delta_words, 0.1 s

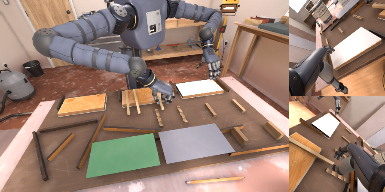R 58 408 459, 0 100 0, 99 0 14, 23, tips 15 28 124, 23 65 125, 7 66 126, -10 41 59, -22 40 54. L 339 409 701, 0 100 0, -15 0 99, 96, tips 15 26 115, 21 -119 115, 4 -120 116, -13 -121 113, -27 -114 95. Base. Camera 482, -4 63 78, 100 6 0

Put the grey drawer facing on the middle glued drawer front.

R up 7 tipaway 0 open 1t500499500i501500500m500500500r500500506l501499504 L right 0t500500500m500500500r500500500l500498498
